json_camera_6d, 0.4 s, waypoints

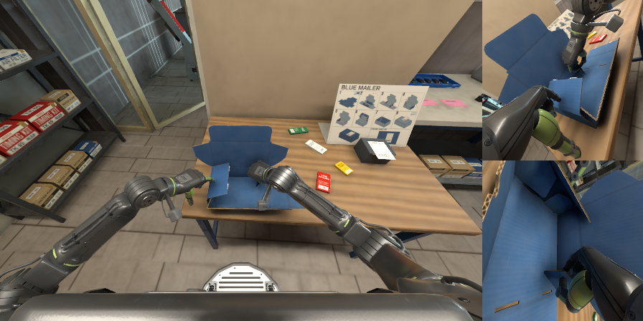R 80 79 697, 25 29 92, -81 -45 37, 0, tips 17 37 105, 19 51 108, 6 45 62, -11 43 56, -22 42 51. L -143 113 601, 14 50 86, -67 68 -29, 69, tips 15 12 123, 14 -100 125, 6 -44 75, -10 -40 66, -21 -39 60. Base. Head 0 50. Camera 623, 0 -64 -77
{"right": {"position": [0.080, 0.079, 0.697], "rotation": [-0.522, 0.844, -0.124, -0.814, -0.450, 0.366], "gripper": 0.000, "thumb": [0.017, 0.037, 0.105], "index": [0.019, 0.051, 0.108], "middle": [0.006, 0.045, 0.062], "ring": [-0.011, 0.043, 0.056], "little": [-0.022, 0.042, 0.051]}, "left": {"position": [-0.143, 0.113, 0.601], "rotation": [0.727, 0.535, -0.430, -0.672, 0.683, -0.286], "gripper": 0.069, "thumb": [0.015, 0.012, 0.123], "index": [0.014, -0.100, 0.125], "middle": [0.006, -0.044, 0.075], "ring": [-0.010, -0.040, 0.066], "little": [-0.021, -0.039, 0.060]}, "base": [0.000, 0.000, 0.000], "head": [0.000, 0.872]}

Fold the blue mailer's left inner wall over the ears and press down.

{"right": {"position": [0.080, 0.087, 0.703], "rotation": [-0.518, 0.845, -0.136, -0.817, -0.441, 0.372], "gripper": 0.000, "thumb": [0.020, 0.056, 0.093], "index": [0.024, 0.032, 0.093], "middle": [0.006, 0.045, 0.063], "ring": [-0.011, 0.044, 0.055], "little": [-0.021, 0.041, 0.051]}, "left": {"position": [-0.127, 0.130, 0.594], "rotation": [0.938, 0.276, -0.207, -0.343, 0.819, -0.461], "gripper": 0.065, "thumb": [0.015, 0.012, 0.123], "index": [0.015, -0.092, 0.127], "middle": [0.006, -0.044, 0.075], "ring": [-0.010, -0.040, 0.067], "little": [-0.021, -0.039, 0.060]}, "base": [0.000, 0.000, 0.000], "head": [0.000, 0.872]}
